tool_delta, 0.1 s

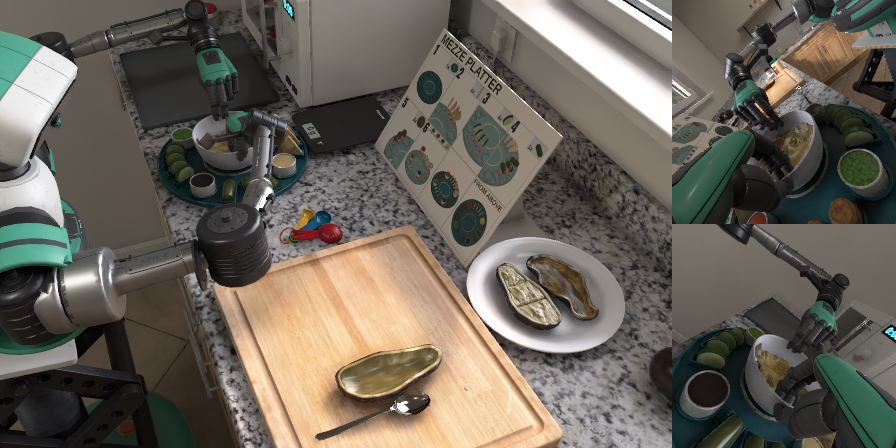R -203 898 1200, -11 97 24, -37 -26 89, 0, tips 15 43 123, 24 57 125, 6 57 124, -10 44 55, -22 42 50. L -267 895 1351, 11 96 -24, -37 27 89, 0, tips 15 -46 122, 23 -60 124, 5 -59 125, -10 -43 56, -22 -42 51. Base. Camera 973, 0 67 74, 100 0 0

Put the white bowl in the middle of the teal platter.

R500498501500500500500i500501501m500500500r500500500l500500500 L500500500500500500500t500501500i500500500m500500500r500501500l500500500 B500500500
